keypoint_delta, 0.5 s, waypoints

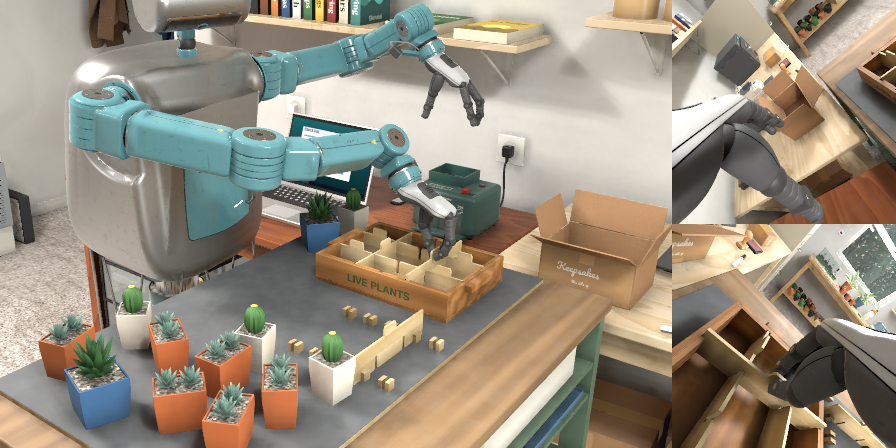R 196 609 1387, 4 99 -10, 77 -10 -63, 0, tips 15 38 124, 21 52 125, 4 54 125. L 255 432 1723, 0 100 0, -85 0 52, 96, tips 15 12 123, 21 -106 124, 4 -106 125. Base. Camera 695, 0 37 93, 100 -1 0

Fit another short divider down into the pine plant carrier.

R500513500500500500500500500t500499500i500500500 L500500500
